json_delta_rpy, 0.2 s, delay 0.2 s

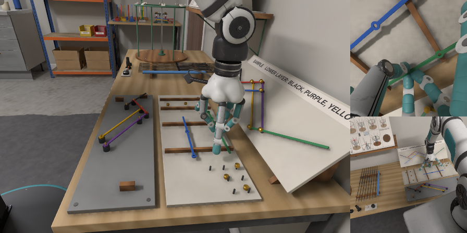R 687 -187 27, 0 0 -100, 98 -20 0, 5, tips 0 -9 146, 102 -33 138, 7 9 147, -7 9 147, -101 -33 138. Camera 425 -589 320, 29 82 -49, 95 -31 4

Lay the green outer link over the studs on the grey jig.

{"arm": {"position": {"x": -28.1, "y": -4.1, "z": 8.1}, "rotation": {"roll": 0.1, "pitch": 0.5, "yaw": 2.8}, "grip": 0.00, "index": {"index_x": -1.9, "index_y": 0.8, "index_z": 0.5}}}
